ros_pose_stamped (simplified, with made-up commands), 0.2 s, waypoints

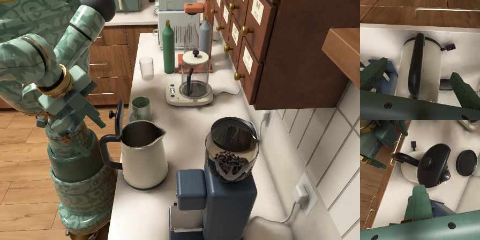R 513 -70 337, -2 42 -91, 12 90 42, 0. L 425 -53 171, 45 32 -83, -54 84 2, 110. Camera 1005 -283 759, -50 54 -68, 74 67 -1
right_pose: {position: {x: 0.5125, y: -0.0698, z: 0.3366}, orientation: {x: -0.056, y: -0.974, z: -0.216, w: 0.021}}
right_gripper: {position: 0.0000}
left_pose: {position: {x: 0.4251, y: -0.0534, z: 0.1713}, orientation: {x: -0.267, y: 0.919, z: 0.093, w: 0.274}}
left_gripper: {position: 0.1100}

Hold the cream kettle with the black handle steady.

right_pose: {position: {x: 0.5123, y: -0.0692, z: 0.3369}, orientation: {x: -0.056, y: -0.974, z: -0.217, w: 0.021}}
right_gripper: {position: 0.0004}
left_pose: {position: {x: 0.4425, y: -0.0518, z: 0.1586}, orientation: {x: -0.281, y: 0.911, z: 0.093, w: 0.289}}
